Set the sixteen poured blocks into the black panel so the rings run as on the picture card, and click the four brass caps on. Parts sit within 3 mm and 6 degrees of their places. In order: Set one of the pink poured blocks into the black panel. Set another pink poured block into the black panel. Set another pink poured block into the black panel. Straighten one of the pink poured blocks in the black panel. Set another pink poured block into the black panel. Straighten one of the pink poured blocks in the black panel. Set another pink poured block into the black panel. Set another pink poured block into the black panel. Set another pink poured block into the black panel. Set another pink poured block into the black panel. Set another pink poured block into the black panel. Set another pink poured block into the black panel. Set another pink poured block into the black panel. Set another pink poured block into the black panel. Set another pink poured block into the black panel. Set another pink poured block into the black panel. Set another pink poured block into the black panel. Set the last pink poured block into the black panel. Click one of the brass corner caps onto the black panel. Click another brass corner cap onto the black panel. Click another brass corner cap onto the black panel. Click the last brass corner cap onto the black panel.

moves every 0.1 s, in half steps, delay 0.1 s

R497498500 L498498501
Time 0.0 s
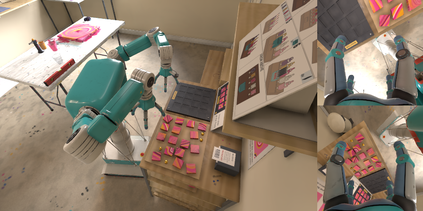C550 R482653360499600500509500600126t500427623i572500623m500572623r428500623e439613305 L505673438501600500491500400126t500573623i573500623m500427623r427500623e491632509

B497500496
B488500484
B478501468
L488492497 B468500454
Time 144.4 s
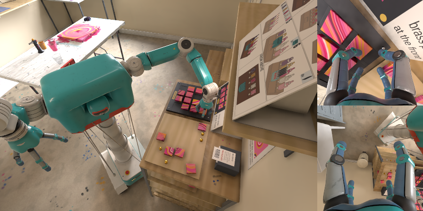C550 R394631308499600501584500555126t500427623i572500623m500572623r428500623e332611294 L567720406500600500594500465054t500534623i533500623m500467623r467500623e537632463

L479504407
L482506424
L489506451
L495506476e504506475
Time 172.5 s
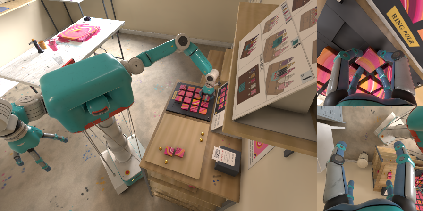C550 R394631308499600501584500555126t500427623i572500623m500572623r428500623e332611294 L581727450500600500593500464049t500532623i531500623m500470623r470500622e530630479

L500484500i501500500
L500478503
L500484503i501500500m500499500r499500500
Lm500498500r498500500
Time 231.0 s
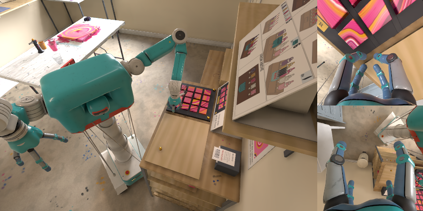C550 R394631308499600501584500555126t500427623i572500623m500572623r428500623e332611294 L517720419500600500597500475027t500520623i520500623m500480623r480500623e529627479

L458498379500514500500
L457498380500514500500
L456498379498514501500
L454500380498514501500e504550373
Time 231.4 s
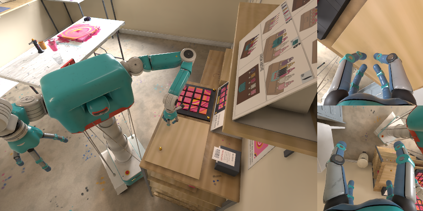C550 R394631307499600501584500555126t500427623i572500623m500572623r428500623e332611294 L507719388500600500593500464027t500520623i520500623m500480623r480500623e540649447

L454500383499514498500e491540373
L453502386499514498500e480534378
L458504402500512500500
L465506422500510500500
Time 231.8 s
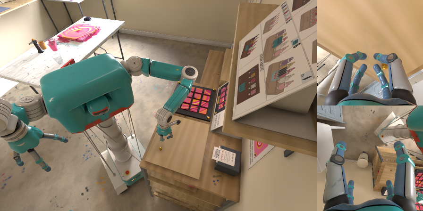C550 R394631307499600501584500555126t500427623i572500623m500572623r428500623e332611294 L499720365500600500590500456027t500520623i520500623m500480623r480500623e537655426

L477506452
L489506478497502500500
L496504495
L498502501
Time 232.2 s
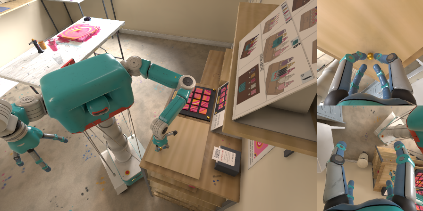C550 R394631307499600501584500555126t500427623i572500623m500572623r428500623e332611294 L493722353500600500587500451027t500520623i520500623m500480623r480500623e533659414

hold
hold
hold
hold
L498498501
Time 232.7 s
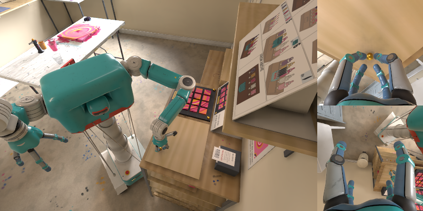C550 R394631307499600501584500555126t500427623i572500623m500572623r428500623e332611294 L493722353500600500587500451027t500520623i520500623m500480623r480500623e533659414

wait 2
R498494501
R498488501e500492500 L498500501e499496498
R500478503e500482500 Le497490500
R500470503e500472500 Le496486501
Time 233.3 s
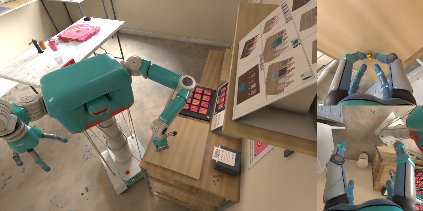C550 R394629307499600501584500555126t500427623i572500623m500572623r428500623e332609294 L493723353500600500587500451027t500520623i520500623m500480623r480500623e532658414

R500468503e500468500 Le496486501
R498466501e498468501 L500498503e494486502
R498468501e500470500 L500498503e496486501
R498474501e500476500 Le494488499
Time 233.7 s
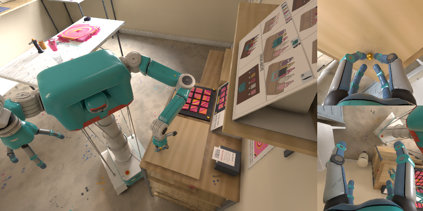C550 R394622307499600501584500555126t500427623i572500623m500572623r428500623e332602295 L493722353500600500587500451027t500520623i520500623m500480623r480500623e531654414

R500482503e500486500 L498496501
hold
hold
hold
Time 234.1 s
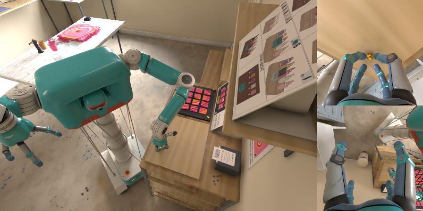C550 R394620308499600501584500555126t500427623i572500623m500572623r428500623e332600295 L493723353500600500587500451027t500520623i520500623m500480623r480500623e531654414

hold
L500502503
L498508501
R498498501 L498516501
L498518501
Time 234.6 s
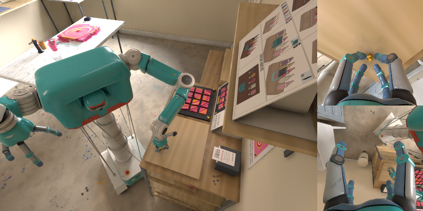C550 R394620308499600501584500555126t500427623i572500623m500572623r428500623e332600295 L493724353500600500587500451027t500520623i520500623m500480623r480500623e531654414

L498516501
L498510501
L498504501
hold
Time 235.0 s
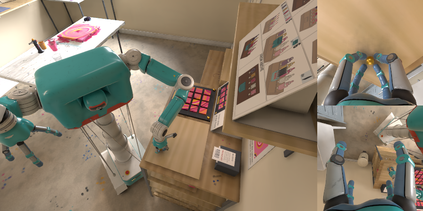C550 R394620307499600501584500555126t500427623i572500623m500572623r428500623e332600295 L493728353500600500587500451027t500520623i520500623m500480623r480500623e530656414

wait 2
Lt500494500i494500500m500505500r505500500
hold
Lt500494500i494500500m500505500r505500500
Lt500494500i494500500m500505500r505500500
